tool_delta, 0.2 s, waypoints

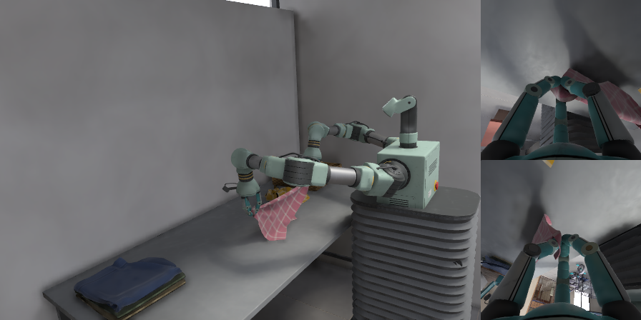R 306 526 1691, -21 95 -23, 82 4 -58, 0, tips 0 -5 147, 9 3 149, 2 5 144. L 0 548 1346, 7 99 14, -43 -10 90, 0, tips 0 8 148, 6 -4 149, -7 -4 148. Base. Camera 1492, -2 24 97, 100 8 0

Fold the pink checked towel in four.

R504485518502502501556t500536471i457477454m530476463 L514515521498502500557t500464472i458525453m542524456 B500500500
